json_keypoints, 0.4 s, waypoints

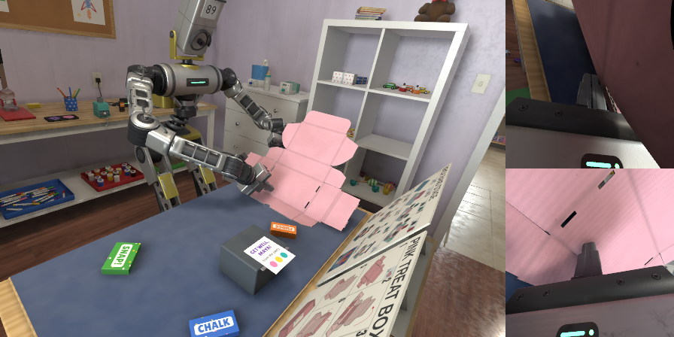R 552 -16 35, 21 81 -54, 45 41 79, 0. L 525 112 102, 69 -56 -45, -47 -83 31, 0. Base. Camera 1021 -754 494, -55 73 -41, 76 64 11
{"right": {"points": [526.6, -113.3, 100.0, 547.1, -19.9, 26.8, 556.1, -11.6, 42.6]}, "left": {"points": [441.6, 179.8, 155.9, 520.2, 104.2, 104.9, 529.6, 120.8, 98.7]}, "base": [0.0, 0.0, 0.000]}

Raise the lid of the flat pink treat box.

{"right": {"points": [525.0, -111.5, 97.4, 544.9, -18.3, 23.8, 554.1, -9.9, 39.8]}, "left": {"points": [429.4, 243.3, 85.2, 522.0, 166.3, 79.0, 534.7, 186.2, 70.8]}, "base": [0.2, 0.0, 0.000]}
